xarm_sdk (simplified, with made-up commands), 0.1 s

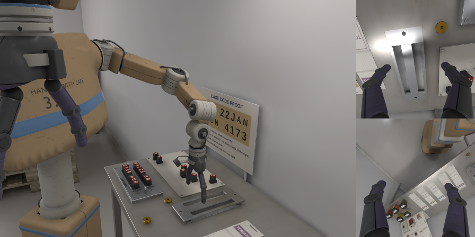R 339 -373 481, 0 0 -100, 0 100 0, 126, tips 0 -74 146, 0 74 147. L 404 237 75, -1 0 -100, -62 79 0, 113, tips 0 65 146, 0 -64 147. Base. Camera 580 -618 630, -26 92 -30, 96 28 0
right.set_servo_cartesian([338.5, -372.6, 480.6, -180.0, -0.1, 180.0])
right.set_gripper_position(850)
right.move_thumb(0.0, -74.4, 146.1)
right.move_index(0.0, 73.7, 146.7)
left.set_servo_cartesian([403.8, 237.5, 75.2, 179.8, -0.6, -142.0])
left.set_gripper_position(761)
left.move_thumb(0.0, 65.3, 146.3)
left.move_index(0.0, -64.2, 146.8)
base.move(0.0, 0.0, 0.0)

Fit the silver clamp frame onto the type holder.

right.set_servo_cartesian([338.7, -373.3, 480.3, -180.0, -0.2, 180.0])
right.move_index(0.0, 73.6, 146.8)
left.set_servo_cartesian([424.6, 228.7, 62.1, 180.0, -0.2, -138.3])
left.move_thumb(0.0, 65.2, 146.4)
left.move_index(0.0, -64.5, 146.7)
